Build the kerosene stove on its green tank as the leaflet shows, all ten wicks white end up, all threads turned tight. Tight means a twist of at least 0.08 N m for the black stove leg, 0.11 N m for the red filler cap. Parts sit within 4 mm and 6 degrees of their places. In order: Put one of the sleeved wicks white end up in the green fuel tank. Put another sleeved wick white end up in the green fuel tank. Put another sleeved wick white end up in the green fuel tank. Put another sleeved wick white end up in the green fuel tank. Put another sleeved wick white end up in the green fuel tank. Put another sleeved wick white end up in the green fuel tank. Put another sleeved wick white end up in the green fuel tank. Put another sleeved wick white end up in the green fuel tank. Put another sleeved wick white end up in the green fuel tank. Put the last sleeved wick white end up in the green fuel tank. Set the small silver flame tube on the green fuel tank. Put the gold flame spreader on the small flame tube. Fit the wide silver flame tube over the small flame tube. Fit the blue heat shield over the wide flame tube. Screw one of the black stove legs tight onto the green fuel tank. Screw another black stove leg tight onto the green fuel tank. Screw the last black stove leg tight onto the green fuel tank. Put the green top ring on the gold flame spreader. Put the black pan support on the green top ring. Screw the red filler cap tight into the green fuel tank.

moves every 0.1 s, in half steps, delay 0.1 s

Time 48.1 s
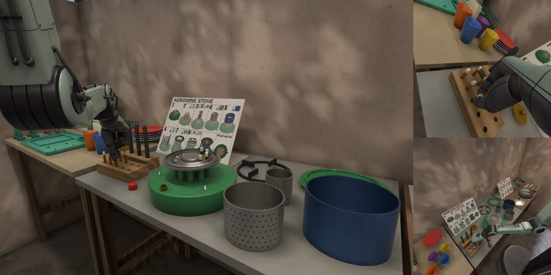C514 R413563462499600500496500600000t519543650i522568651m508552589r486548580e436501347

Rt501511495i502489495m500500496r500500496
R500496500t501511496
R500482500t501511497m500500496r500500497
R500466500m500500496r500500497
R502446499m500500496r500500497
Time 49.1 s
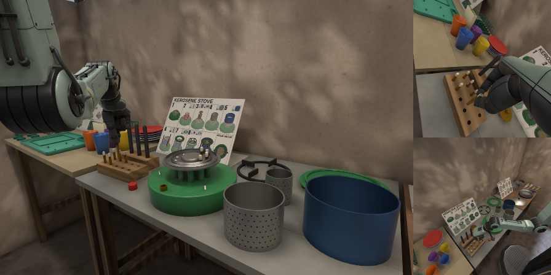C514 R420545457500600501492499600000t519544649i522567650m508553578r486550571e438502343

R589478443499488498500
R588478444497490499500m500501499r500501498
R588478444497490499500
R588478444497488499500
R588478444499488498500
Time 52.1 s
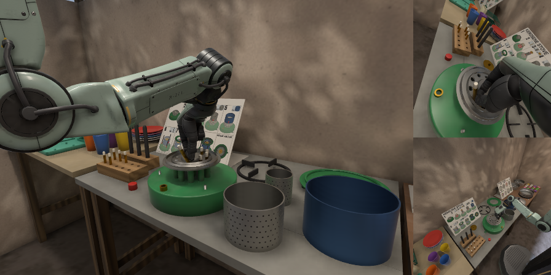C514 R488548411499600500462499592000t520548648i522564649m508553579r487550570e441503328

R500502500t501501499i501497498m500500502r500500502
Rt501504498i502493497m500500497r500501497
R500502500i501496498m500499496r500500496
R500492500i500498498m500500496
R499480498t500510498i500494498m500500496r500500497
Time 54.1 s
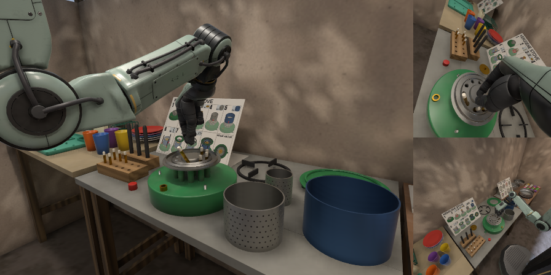C514 R488535411500600501461499592000t519546648i522567651m508552585r486549576e443503329

R487492490505486492500i499510499
R488500488504484491500i499504499
R488502488504484491500
R487502490506484491500
R488500488506486491500
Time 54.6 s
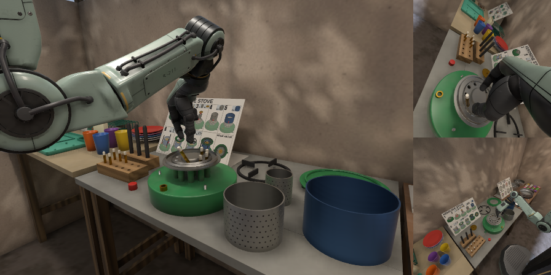C514 R485533408507600504450500587020t519529648i520584650m508552590r487548579e440503327

R487500487505486492500
R488502488505484492500
R488502488505484492500
R489502490505488492500
R493500493504490495500t501501500
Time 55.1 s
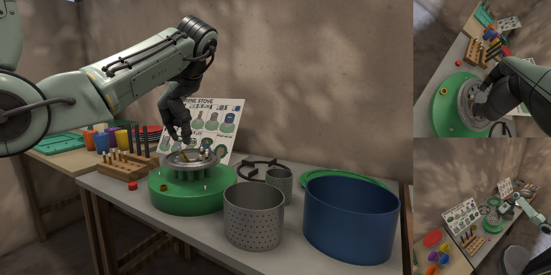C514 R482533405515598512437500577020t519529648i520584650m508552590r487548579e436503323

R495500496502494496500
hold
hold
hold
R504522502t500503500i501496500
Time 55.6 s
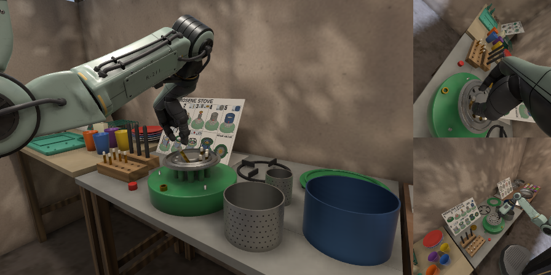C514 R481533404517597515433500574019t520530648i520584650m508552590r487548579e434503322

R505540504t500504500i501495500
R505536504499500503500t500504500i501494500
R502522503t499504500i500495500
R501510502i500495500
Rt500503500i500495500
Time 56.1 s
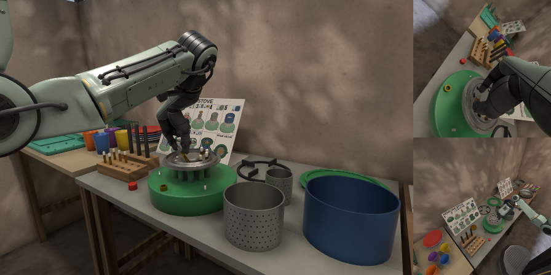C514 R482540405516598515433500574011t520534648i521578651m508552590r487548579e434503322

Rt500503500i500495500
Rt500504500i500495500
Rt500504500i501495500
Rt500504500i501494500
Rt500504500i501494500
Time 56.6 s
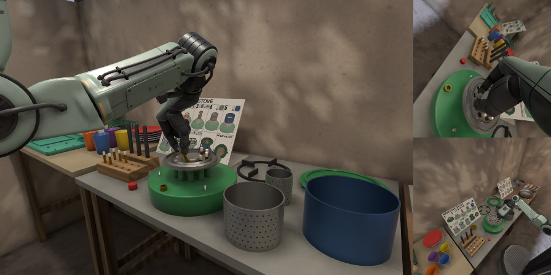C514 R482540405516598515433500574003t519539649i521570651m508552590r487548579e434503321

Rt500504500i501494499
Rt500502499
R501500502t501505498i501493497m500500498r500500498
R505498504496500505500t501509497i501489496m500499496r500500496
R509496506490500511500t501511497
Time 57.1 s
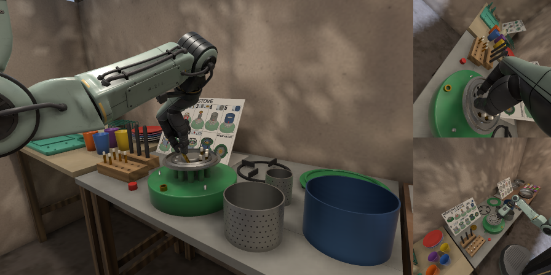C514 R482540405516598515433500574000t519541649i522566651m508552589r487548579e434503322

R512496512484500517500i502490497m500500496r500500496
R514496515481500519500m500500496r500500497
R517496516479500520500m500500496r500500497
R517496516479500523500m500500496r500501497
R517498516479500523500
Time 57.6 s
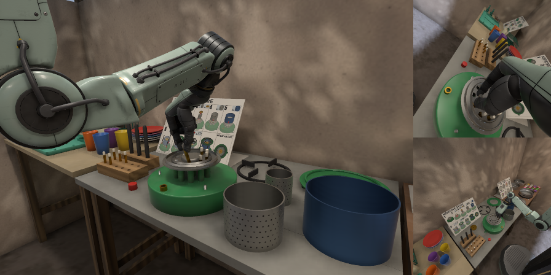C514 R484540408501600500433501574000t519542648i522565651m508552583r487548573e446503332

R517500513479500520500t502510497m500500496r500501497
R515502512487500513500
R511502510m500501497r500501497
R506502506
R504502502
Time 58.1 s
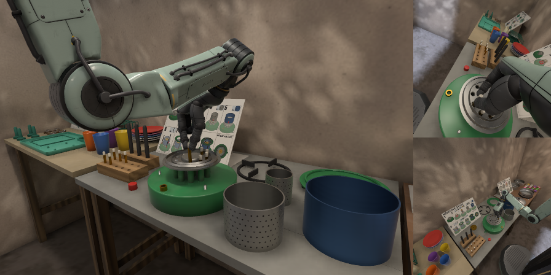C514 R488540411487598486433501574000t519542648i523565651m508552577r486550569e457500342

Rm500501499r500502499
R501502502
hold
hold
R500510500
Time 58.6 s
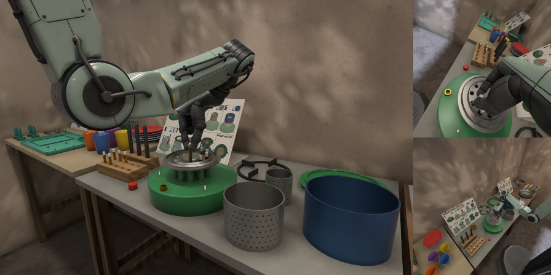C514 R488540411487598487433501574000t519542648i523565651m508554576r486552567e458500343

R500520500
R500528500
R500530500
R500528500
R500524500
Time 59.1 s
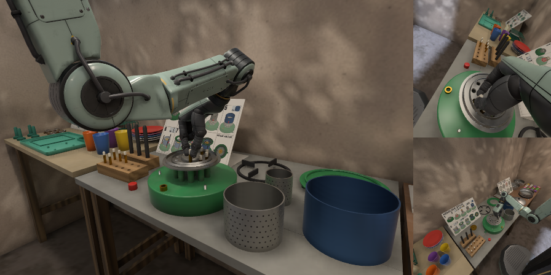C514 R488545411487598486433501574000t519542648i523565651m508554576r486552567e457500342

R500514500
hold
hold
Rt501504499i501495498
R500502500t499500500i500499500
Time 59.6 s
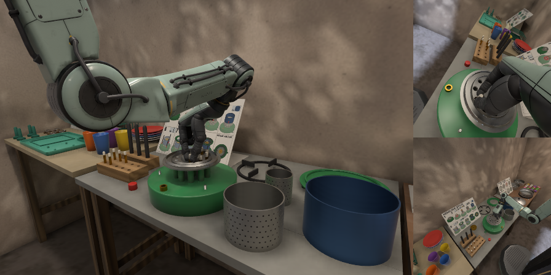C514 R488549411487598487433501574000t520542648i523566651m508554576r486552567e457500342

Rt500499500i500501500
R502500499t500499500
R502498499t500498500i500500499
R500494500t500498500i500500499
R500482500t500494500i499505499m500500501r500500501
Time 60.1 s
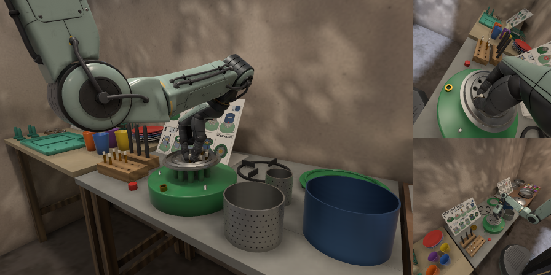C514 R488549411487598487433501574001t520541648i523568651m508554576r486552567e457500342

R498466501502502499500t500491500i498512499m500500502r500498505
R485444507502508499500t500489501i498513500m500499508r500499506
R466432514502516499500t500491500i498510500m500499506r500499506
R441456527502522496500t500495500m500497506r500499506
R419488536502526496500t500499500m500498505r500498505
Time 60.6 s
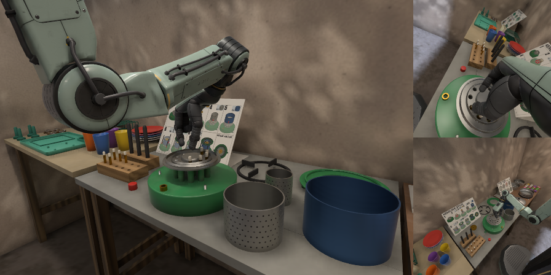C514 R486539413487599488436501577016t520531649i521580650m508553581r486551572e455501341

R407508540503526498500t500501500r500498505
R407518543505526497500t500502500
R411522545505526497500m500501502
R414522548504526495500
R416522554504526495500
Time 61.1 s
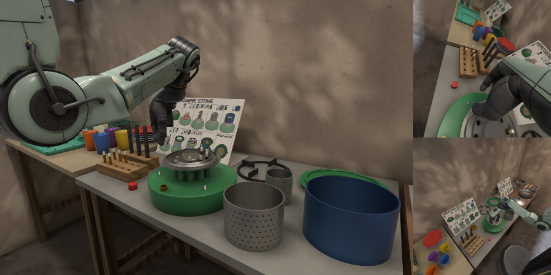C514 R464538423489599493457502590019t520529649i520583650m508550587r487548580e442503331

R417522560505526497500m500501501
R422524564505526497500m500501501
R428524570504526495500
R433522574504526495500
R436522579504526495500
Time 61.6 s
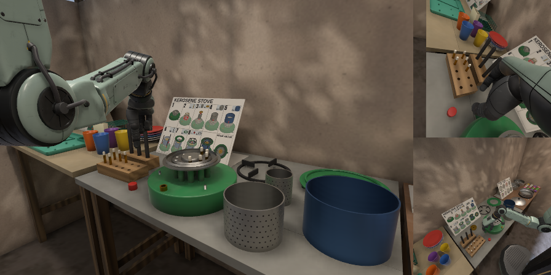C514 R440544442493600497483502598019t520529649i520583650m508552589r487548580e440503331

R440522582504524495500
R441520583504524495500
R444522581501524494500
R449524574501522494500
R465528550502516496500
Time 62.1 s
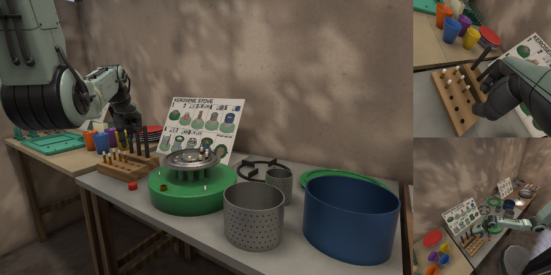C514 R424550464498600499506501600019t520529649i520583650m508552589r487548580e437500349

R483528522
R496518505
hold
hold
hold
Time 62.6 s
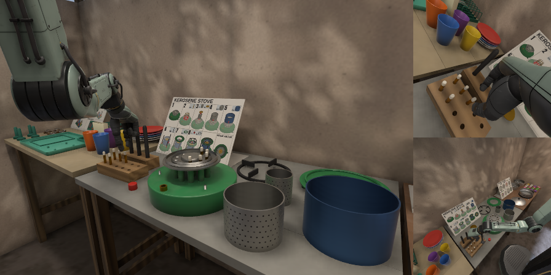C514 R420555471499600499513501599019t520529649i520583650m508552589r487548580e435498356

R496522500t500501500i500499500
R494540499502502499500t500504500i501496500
R499536498
R500522500t499504500i500495500
R500510500t500504500i500496500
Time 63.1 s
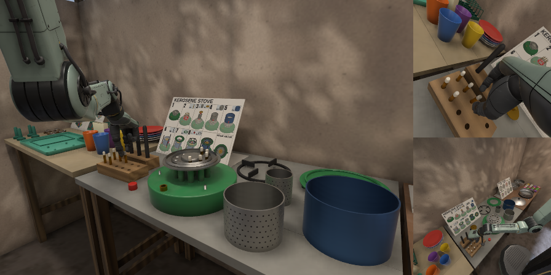C514 R419562471500600500514500599014t520532648i521580650m508552589r487548580e434499355

R500504500i500496500
Rt500504500i501495500
Rt500504500
Rt500504500i501495500
Rt500504500i500496500
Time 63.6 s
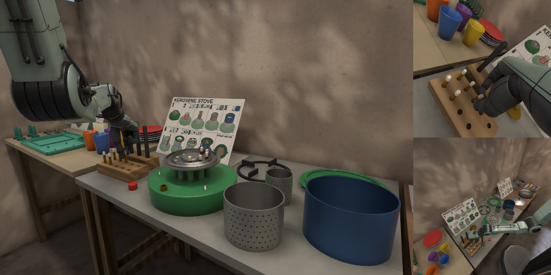C514 R419563471500600500514500599006t520538649i521573650m508552589r487548580e434499356

Rt500504500i500496500
Rt499504500i500495500
Rt500504500i501495500
R500498500t500501500i500499500
R500484500t501505498i501496498m500500499r500500499
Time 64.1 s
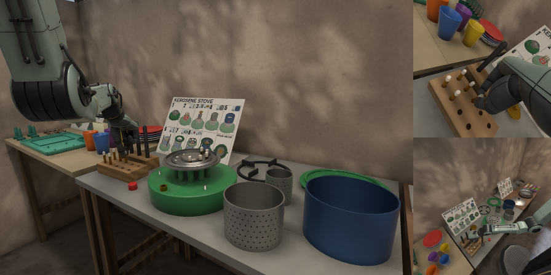C514 R419563471500600500514500599000t519542649i522569651m508552589r487548580e434499356

R500466500t501509497i501492497m500500496r500500496
R502446499t501510497i502490497
R507430496m500500496r500500496
R525422487m500500496r500500497
R546424476i501490496m500500496r500500497
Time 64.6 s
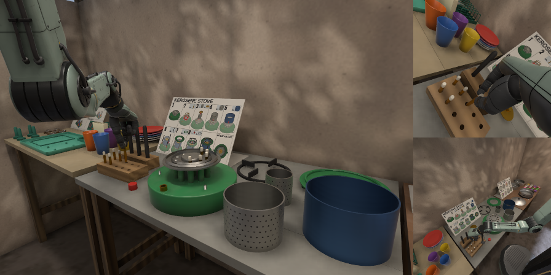C514 R419552471500600501514499599000t520544648i522567650m508552585r487548576e435499355

R570444464m500500496r500501497
R587466458m500500496r500501497
R594480454
R594484454t501510497m500501497r500501497
R594486454
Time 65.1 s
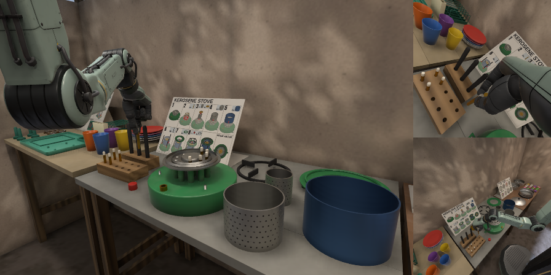C514 R439538461500600501514499599000t520544648i522567650m508552579r487549571e440501346

R594486454
R595484456m500501498r500502498
R594484454
R594484454
R594484454
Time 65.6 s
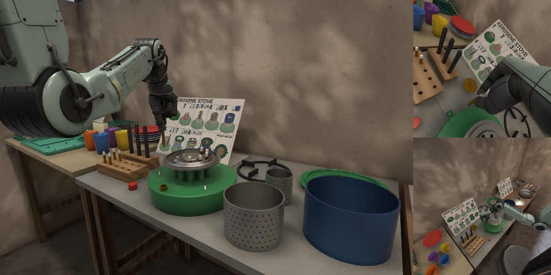C514 R465533448499600501514499599000t520544648i522567650m508554576r486552567e443502338

R590484456
R584488460
R559504473
R529520487
R510518496
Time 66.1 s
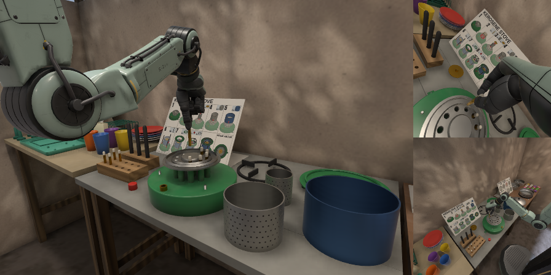C514 R487531437499600501514499599000t520544648i522567650m508554575r486552567e446502337

R502506499
R500500500499500498500
hold
hold
R499502498
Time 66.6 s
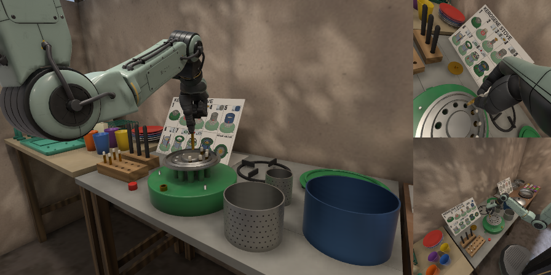C514 R489533437500600500514500599000t520544648i522567650m508554575r486552567e446502336

R499506498
R500514500
R500520500
R499524498
R499526498
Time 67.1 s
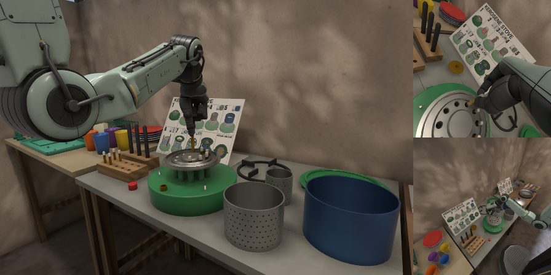C514 R489535436500600500514500599000t520544648i522567650m508554575r486552567e445502336

R501538497
R501550497
R501544497
R501532497
R501516497
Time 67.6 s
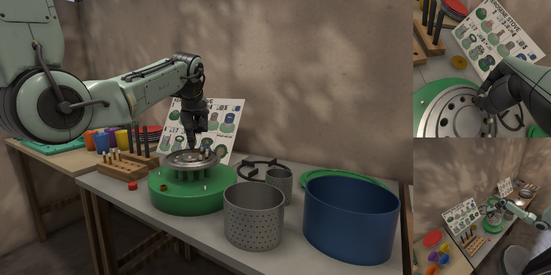C514 R489547436500600500514500599000t520544648i522567650m508554575r486552567e444503333

hold
R500500500
hold
Rt502507498i501493498
Rt500503499i500498499
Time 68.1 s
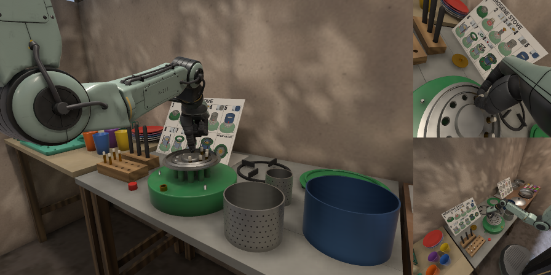C514 R489549436500600500514500599000t520544648i522567650m508554575r486552567e444503333

R500498500t500499500i500501500
hold
R500496500t500499500
R500496500t500499500i500501500
R500492500t500497500i499503500
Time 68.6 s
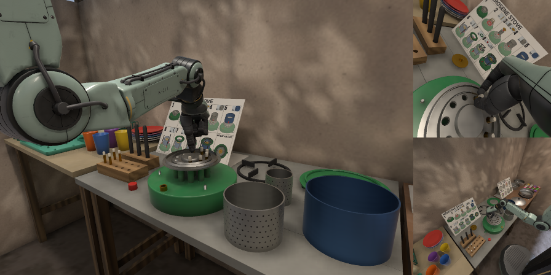C514 R489548436500600500514500599001t520542649i522569650m508554575r486552567e444503333

R500480500t500493500i499508500m500498503r500498503
R494468501t500491500i499510500m500499505r500497507
R462468507500496500500t500491500i499510500m500499509r500497508
R427476514500492500500m499500508r500499507
R406490518498488501500r500500505
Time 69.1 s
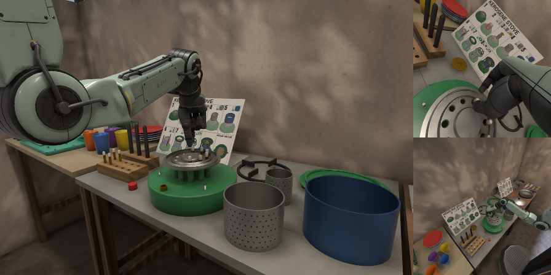C514 R485542436500600500513499599014t519533649i521579650m509553581r487549573e443503333

R398500521498488501500m500500503r500500504
R397506523500488500500m500500503
R397506528501488502500
R399504534501488502500m500500503
R403504541501488502500
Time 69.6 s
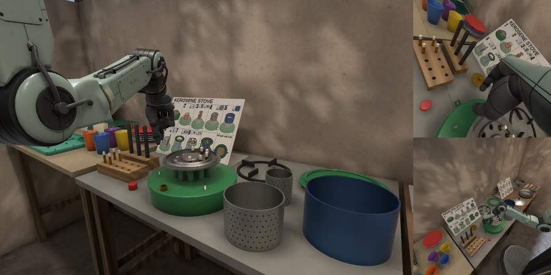C514 R458542443501600500502500600018t519530649i520582650m508552588r487548579e441503331

R405506549501488502500
R408506557499488503500
R415504564499488503500
R420504568501488502500
R422504571501488502500
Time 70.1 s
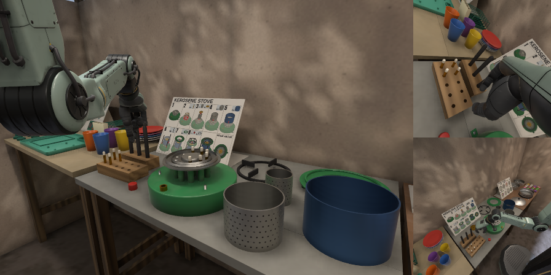C514 R432543457501600499491501600018t519530649i520582650m508552590r487548579e439502343

R425508572501488502500
R434530564501488502500
R447552551501490502500
R471552529504494502500
R490540511
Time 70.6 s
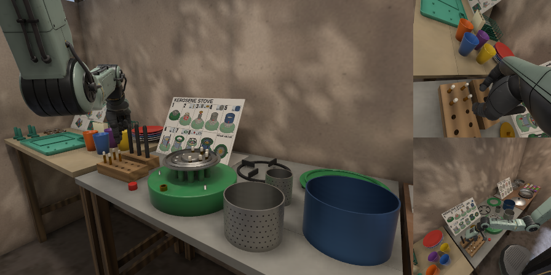C514 R412550474501600498480502598018t519530649i520582650m508552590r487548579e435497361

R501522502
R503506501501500502500
hold
hold
R503520501t500502500i500498500
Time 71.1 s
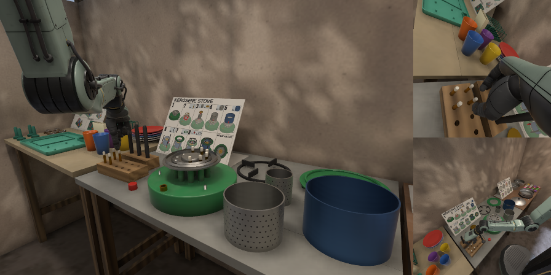C514 R411556476500600500479500598018t519530649i520582650m508552590r487548579e434496362

R503538501502500499500t500505500i500495500
R503534501
R501522502t500504500i500495500
Rt500504500i501495500
Ri501495500
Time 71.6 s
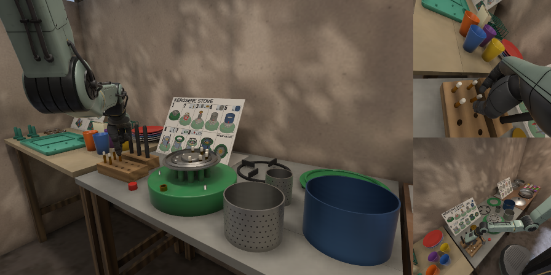C514 R412563476500600500479500598011t520535649i520577650m508552590r487548579e434496363

Rt500504500i501495500
Rt500504500i500495500
Rt500504500i500495500
Rt500504500i501495500
Rt500504500i501495500
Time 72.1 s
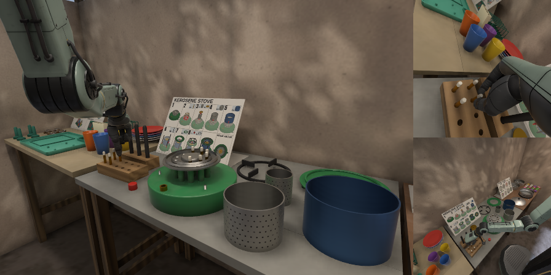C514 R412563476500600500479500598002t520540649i521570650m508552590r487548579e434496363

Rt499500500i500498500
Rt500504498i500495498m500500499r500500499
R502498499t501508497i501492496m500500496r500500497
R500484500t502511497i502491497r500500496
R500466500t501510497m500500496
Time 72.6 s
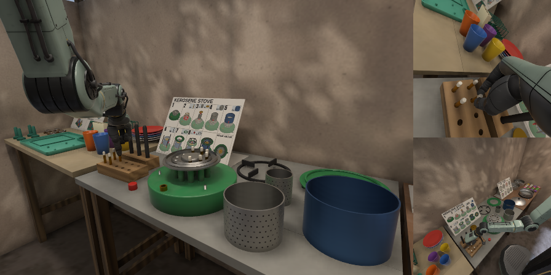C514 R412563476500600500479500598000t519542648i522567650m508552589r487549579e435496363

R502444496i501491497m500500496r500500497
R509430492t501508498m500500496r500500497
R533432473498498501500m500500496r500500497
R556446449497496499500m500500496r500501497
R572462434497494499500
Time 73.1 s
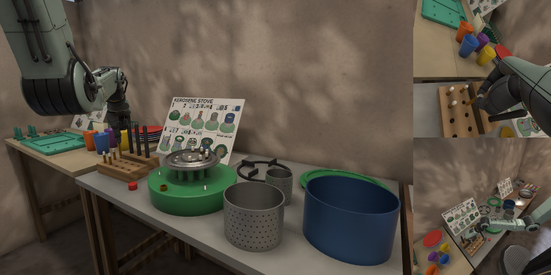C514 R413549475500600501479499598000t519543648i522566650m508552582r487549573e436497359

R579472430498494501500t502509497m500500496r500501497
R579476430500494500500
R579476430499494498500m500501497r500501497
R579478430497494499500
R579478430497494499500
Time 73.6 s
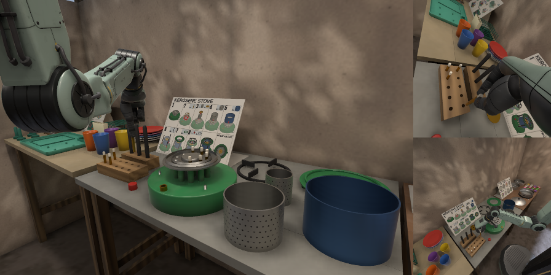C514 R433540457500600501474499596000t519543648i522566650m508553577r487550569e441502343

R579478430497494499500
R581476429497494499500
R581476429497494499500
R579478430497494499500
R578478429497494499500
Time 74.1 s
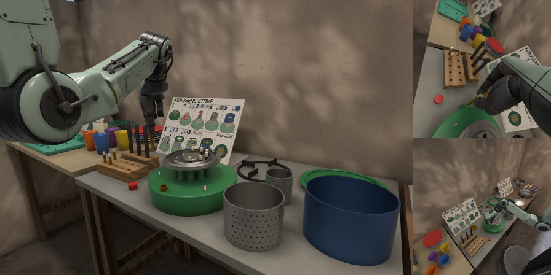C514 R455533437500600501468499595000t519543648i522566650m508554576r487551568e442503332

R579478430497494499500
R577488434497494499500
R570504438
R546522460497498499500
R518532484497498499500
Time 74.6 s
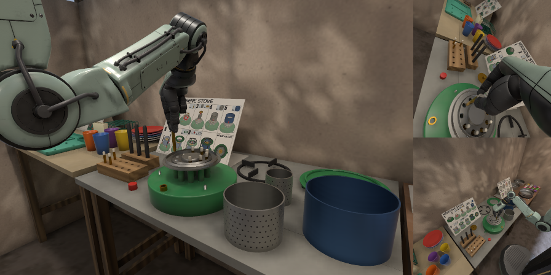C514 R478528417500600501463499593000t519543648i522566650m508554576r487551568e442503329

R504522495
hold
hold
hold
R502504499
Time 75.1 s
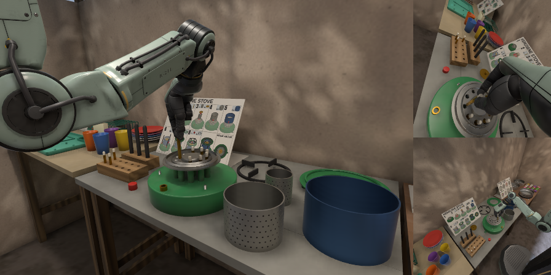C514 R480533415500600500462500593000t519543648i522566650m508554576r487551568e441503328

R503508501
R500516500
R500522500
R501526497
R501526497
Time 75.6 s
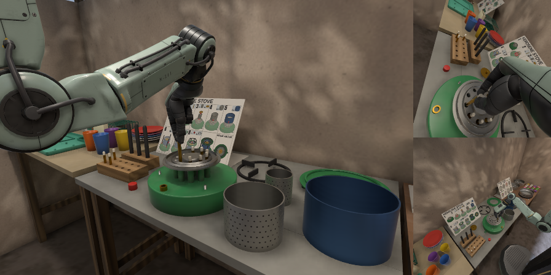C514 R480536415500600500462500593000t519543648i522566650m508554576r487551568e441503328

R501538497
R501550494t503509498m500501500r500501500
R501544494
R501532497
R502516499
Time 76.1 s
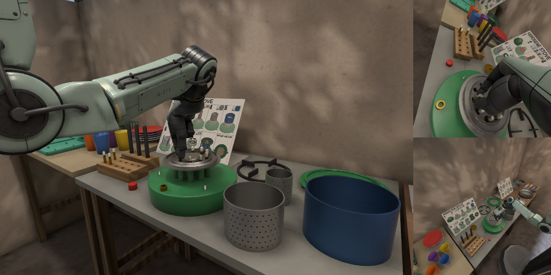C514 R481546414500600500462500593000t520543648i522566650m508554576r487551568e439503325

hold
hold
Rt501506498i501493498
Rt500502499i500498499
R500500500t500499500i500501500
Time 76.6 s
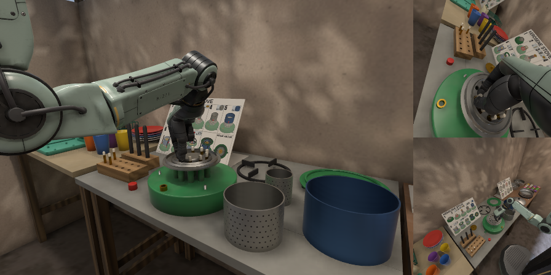C514 R481549413500600500462500593000t521543648i522567650m508554576r487552568e439503325

hold
R500496500t500499500
R500492500t500499500i500501500
R500482500t500497500i499503500
R498468501t500493500i499509499m500498503r500499503
